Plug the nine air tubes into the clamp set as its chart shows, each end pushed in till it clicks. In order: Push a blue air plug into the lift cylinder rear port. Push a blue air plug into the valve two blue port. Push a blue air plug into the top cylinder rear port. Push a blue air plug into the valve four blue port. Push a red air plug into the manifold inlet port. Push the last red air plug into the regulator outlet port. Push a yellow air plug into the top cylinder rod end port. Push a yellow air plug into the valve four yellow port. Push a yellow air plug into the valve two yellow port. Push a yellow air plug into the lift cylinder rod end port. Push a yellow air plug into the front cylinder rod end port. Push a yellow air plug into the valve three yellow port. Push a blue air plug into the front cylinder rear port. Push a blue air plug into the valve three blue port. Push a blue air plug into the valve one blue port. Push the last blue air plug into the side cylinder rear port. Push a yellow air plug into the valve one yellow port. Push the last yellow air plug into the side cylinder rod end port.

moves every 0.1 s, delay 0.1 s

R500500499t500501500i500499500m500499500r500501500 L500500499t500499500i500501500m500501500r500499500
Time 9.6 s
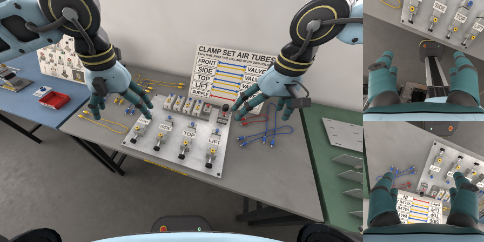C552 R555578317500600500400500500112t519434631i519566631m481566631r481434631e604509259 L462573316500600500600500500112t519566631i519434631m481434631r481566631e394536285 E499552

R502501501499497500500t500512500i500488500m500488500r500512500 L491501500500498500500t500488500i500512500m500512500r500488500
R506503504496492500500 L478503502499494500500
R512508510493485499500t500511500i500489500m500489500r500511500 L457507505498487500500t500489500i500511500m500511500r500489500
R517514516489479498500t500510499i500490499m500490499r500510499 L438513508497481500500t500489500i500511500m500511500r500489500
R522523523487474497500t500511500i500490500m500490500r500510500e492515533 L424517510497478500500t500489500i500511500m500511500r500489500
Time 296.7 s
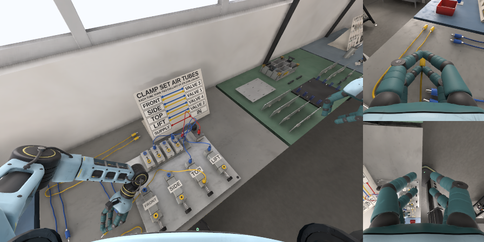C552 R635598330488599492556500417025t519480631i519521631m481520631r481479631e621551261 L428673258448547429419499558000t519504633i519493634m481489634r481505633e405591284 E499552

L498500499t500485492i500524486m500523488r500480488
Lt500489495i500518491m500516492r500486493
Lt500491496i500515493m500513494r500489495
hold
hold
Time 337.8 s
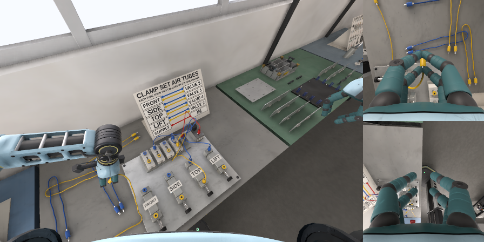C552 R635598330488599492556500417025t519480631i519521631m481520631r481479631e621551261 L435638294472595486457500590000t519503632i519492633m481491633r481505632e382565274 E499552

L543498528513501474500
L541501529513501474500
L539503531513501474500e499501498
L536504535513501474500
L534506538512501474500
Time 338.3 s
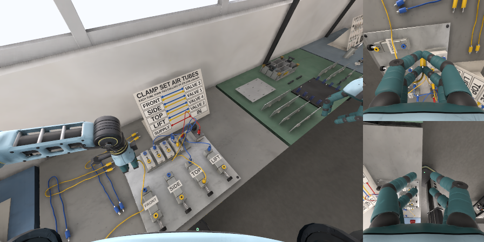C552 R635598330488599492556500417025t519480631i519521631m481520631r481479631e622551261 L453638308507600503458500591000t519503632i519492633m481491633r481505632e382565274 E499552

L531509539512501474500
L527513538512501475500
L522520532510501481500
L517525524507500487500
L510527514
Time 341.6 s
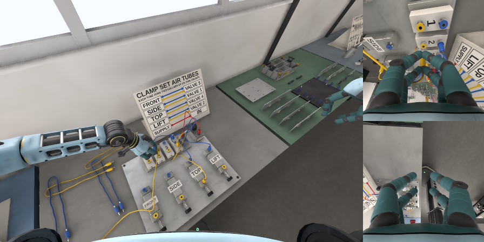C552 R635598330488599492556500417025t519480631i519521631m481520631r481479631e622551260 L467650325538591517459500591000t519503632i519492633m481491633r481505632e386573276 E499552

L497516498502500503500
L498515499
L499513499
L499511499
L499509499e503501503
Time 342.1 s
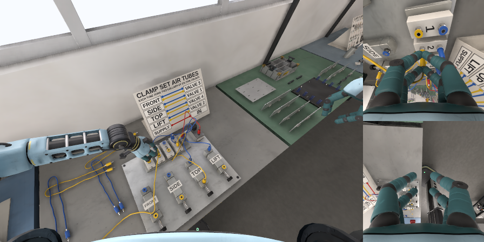C552 R635598330488599492556500417025t519480631i519521631m481520631r481479631e622551260 L467656325536592519459497591000t519503632i519492633m481491633r481505632e387576277 E499552

L499507498
L499504499
hold
L499502499
hold
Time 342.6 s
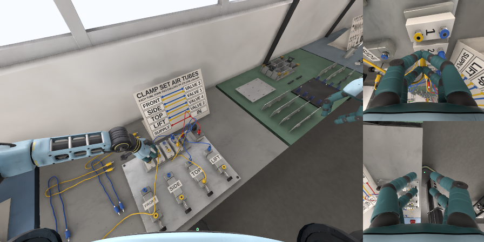C552 R635598330488599492556500417025t519480631i519521631m481520631r481479631e621551261 L467658325536591519459497591000t519503632i519492633m481491632r481505632e388576277 E499552

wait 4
L499506498
L499511498
L499516498
L499518498
L499516498
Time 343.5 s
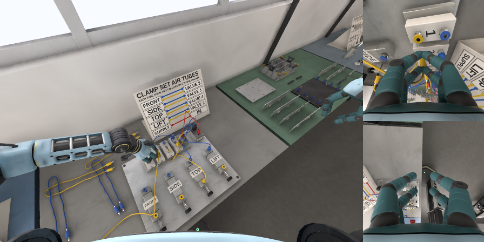C552 R635598330488599492556500417025t519480631i519521631m481520631r481479631e621551261 L467661325536591520459497591000t519503632i519492633m481491632r481505632e388578278 E499552

L498512498m500513495r500490496
L498506499
L498501499i500513494
L498500499t500497498i500508496m500508497r500495498
Lt500507498i500498497m500499498r500505499
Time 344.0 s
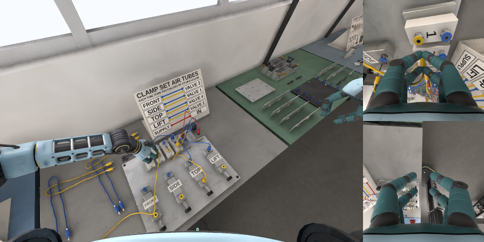C552 R635598330488599492556500417025t519480631i519521631m481520631r481479631e621551262 L466661325537591520459497591000t519503632i519492633m481491632r481505631e388578278 E499552

Lt500513499i500492498m500492499r500511500
Lt500512499i500491499m500491499r500512500
Lm500491499r500511500
Lm500496500r500505500
Lm500499500
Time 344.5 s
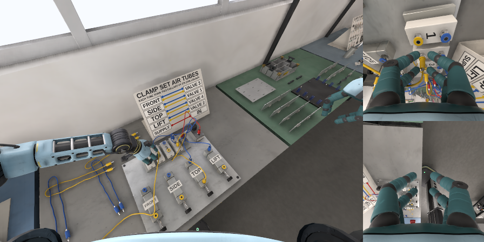C552 R635598330488599492556500417025t519480631i519521631m481520631r481479631e622551260 L467661325536591519459497591016t519516631i519484631m481483631r481517631e388578277 E499552

hold
Lr500499500
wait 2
E509504
E532514
E566527
E597540
E614547
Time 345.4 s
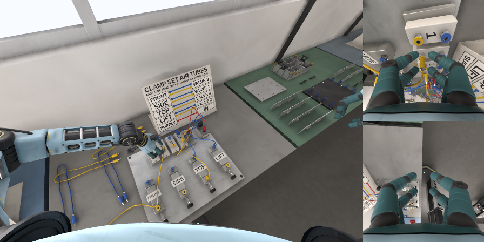C555 R644598316487599493548500412025t519480631i519521631m481520631r481479631e624550248 L476660328537591515469497595018t519517631i519483631m481483631r481517631e393577288 E505554

E611546
E587536
hold
hold
hold
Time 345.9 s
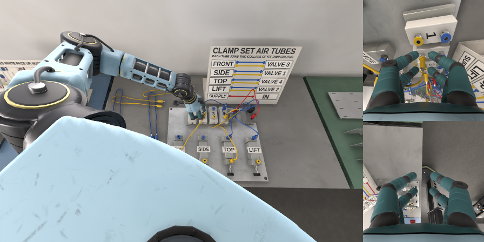C567 R666594236485599500498500400025t519480631i519521631m481520631r481479631e615547187 L526657329540591495520497598018t519517631i519483631m481483631r481517631e434574336 E535567

hold
hold
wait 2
L495487500t500502500i500498500m500498500r500502500
L490474499500500501500
L478459496501498506500
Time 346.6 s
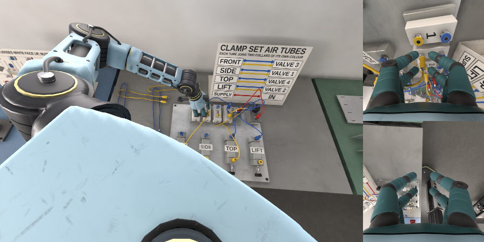C567 R666594234485599500496500400025t519480631i519521631m481520631r481479631e614547186 L527657329540592494521497598018t519517631i519483631m481482631r481517631e435573337 E535567

L468454491502496512500t500502500i500497500m500498500r500503500
L459458485503494519500e488478501
L455467481503492525500e498481504
L451476480503491529500
L448483480502490531500
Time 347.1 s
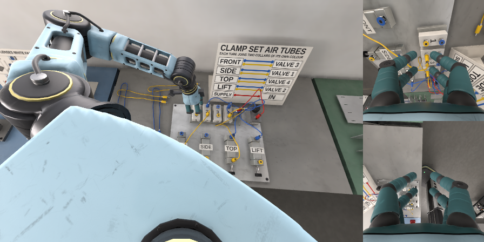C567 R666594234485599500496500400025t519480631i519521631m481520631r481479631e614547186 L512639325520598500515497599025t519520631i519479631m481480631r481521631e429564338 E535567

L446487482501490531500
L444492483500490532500
L442497484499491532500
L440502483499491532500
L437507480498490531500
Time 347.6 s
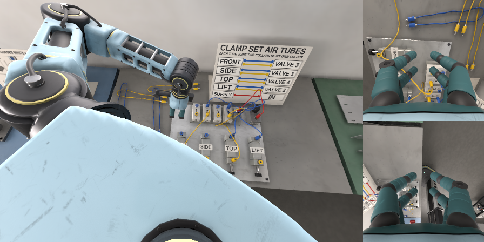C567 R666594234485599500496500400025t519480631i519521631m481520631r481479631e614547186 L489635318477597502501499600025t519520631i519479631m481480631r481521631e430563338 E535567

L434512476498490531500
L432516470497490529500e496510496
L432519466497491527500
L433521462496492525500
L435522459496493524500
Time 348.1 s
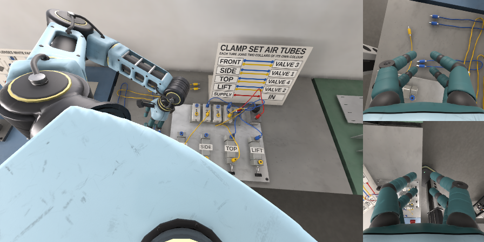C567 R666594234485599500496500400025t519480631i519521631m481520631r481479631e614547186 L461641307441580493488499599025t519520631i519479631m481480631r481521631e427568336 E535567

L439526460495492525500
L444529463494492525500
L454535471494492523500
L465539479495493518500
L478538488497496511500
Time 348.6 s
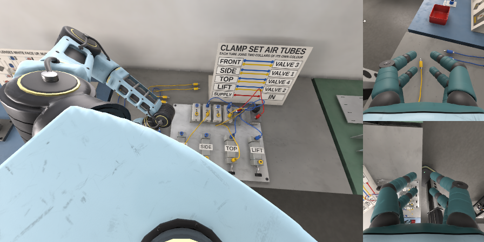C567 R666594234485599500496500400025t519480631i519521631m481520631r481479631e614547186 L438652293418555481477500597025t519520631i519479631m481480631r481521631e429578333 E535567

L488532494499498505500
L495521498
hold
hold
hold
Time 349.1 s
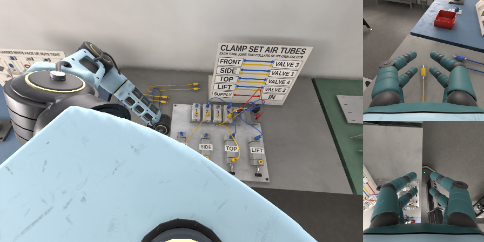C567 R666594234485599500496500400025t519480631i519521631m481520631r481479631e614547186 L434662291415548478475500597025t519520631i519479631m481480631r481521631e432584331 E535567

hold
L501511501t500497500i500504500m500503500r500496500
L503522502500500499500t500495498i500510497m500509497r500491497
L503530501t500497500i500503500m500503500r500497500
L501530501t500493498i500512496m500511496r500489496
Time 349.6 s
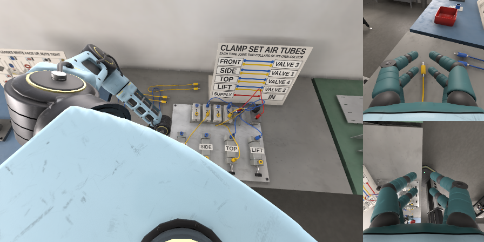C567 R666594234485599500496500400025t519480631i519521631m481520631r481479631e614547186 L435668291415548478474500597015t519516630i519485630m481485630r481515630e435587330 E535567

L499526500t500502501i500499501m500498501r500502501
L499520500t500496499i500508498m500508498r500492498
L499513499t500503501i500494502m500495502r500505502
L499508500
Lt500503501
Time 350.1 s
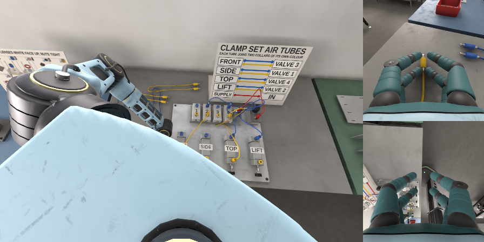C567 R666594234485599500496500400025t519480631i519521631m481520631r481479631e614547186 L435676291415548478474500597011t519515630i519488630m481488630r481512630e438591329 E535567

L499502500
Lm500496501r500504501
Lm500495502r500505502
Lr500505502
Lm500494502r500506502
Lt500496500i500505500m500502501r500498501
Lm500503501
Lt500496500i500505500r500497501
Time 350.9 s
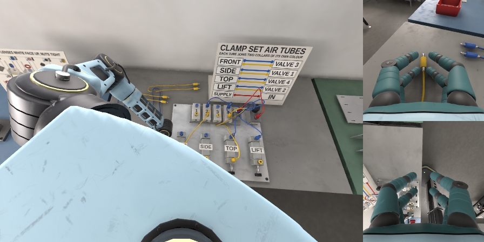C567 R666594234485599500496500400025t519480631i519521631m481520631r481479631e614547186 L435676291415549478475500597017t519517631i519483631m481486630r481514630e438591329 E535567

Lt500496500i500505500m500504500r500496500
Lt500496500i500505500m500505500r500495500
Lt500496501i500505500m500506500r500494500
Lt500496501i500505500m500506500
Lt500495500i500505500m500507499r500493499
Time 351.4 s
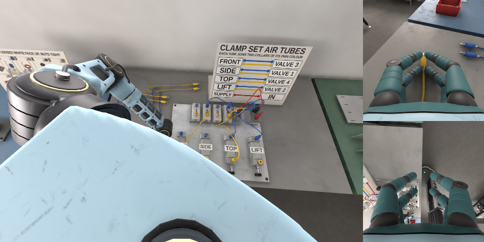C567 R666594234485599500496500400025t519480631i519521631m481520631r481479631e614547186 L435676291415549478475500597003t519510631i519491631m481487632r481512632e438591329 E535567

Lt500495500m500508499r500493499
Lt500495498i500506498m500508497r500492497
L497500501t500491496i500513494m500515494r500487494
L497496501t500486493i500520489m500522489r500480490e500495504
L498488501t500486493i500521488m500523488r500479489
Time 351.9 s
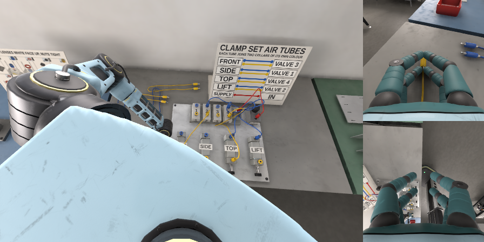C567 R666594234485599500496500400025t519480631i519521631m481520631r481479631e614547186 L435676291416549477474501597000t519506631i519494632m481491632r481508631e438591329 E535567

L499479500
L499478499
L499485499
hold
hold
